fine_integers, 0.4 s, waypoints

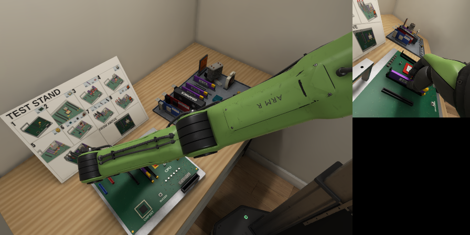R 374 -481 68, -9 -3 -100, -97 -21 9, 5, tips 14 37 124, 23 57 125, 6 58 124, -11 43 55. Base. Camera 421 -134 730, -32 -54 -78, -86 51 0
37396,-48055,6785,23862,-19175,-748,499,1433,3729,12425,2274,5699,12520,589,5757,12438,-1063,4321,5528,0,0,0

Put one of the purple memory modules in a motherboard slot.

37395,-48045,7339,23877,-19020,-727,277,1333,3915,12417,2253,5659,12500,582,5718,12419,-1061,4325,5521,-1,0,2
